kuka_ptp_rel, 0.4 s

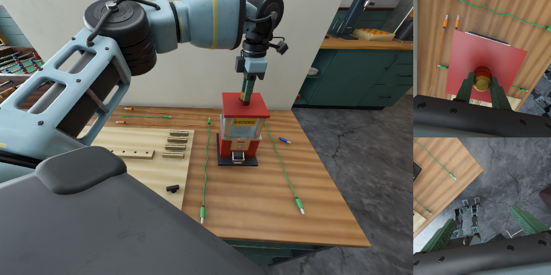R joints 148 55 -86 107 -57 114 -120, 378 -281 405, -1 1 -100, 0 -100 -1, 110. L joints 132 21 -106 61 -69 93 162, 608 175 267, 0 0 -100, -83 -55 0, 31. Torso joints 453. Base. Head 32 45. Camera 154 43 521, 60 37 -71, 53 -85 0

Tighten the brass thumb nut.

L: PTP_REL {A1 -0.55, A2 0.15, A3 1.10, A4 0.03, A5 -1.02, A6 0.50, A7 -10.78}
L: GRIP(0.2)
